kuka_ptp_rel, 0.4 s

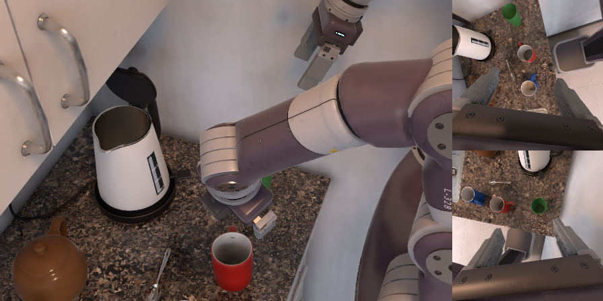R joints 28 -10 3 139 36 39 106, 331 -239 1295, 38 22 -90, 35 -93 -8, 83. L joints -2 -3 2 134 36 44 40, 334 85 1295, 13 -42 -90, -87 39 -31, 94. Torso joints 913. Camera 114 626 2020, 27 -63 -72, -93 -37 -3

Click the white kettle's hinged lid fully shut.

R: PTP_REL {A1 -5.80, A2 1.45, A3 2.31, A4 -1.95, A5 -1.20, A6 -8.18, A7 -15.12}
R: GRIP(23.2)
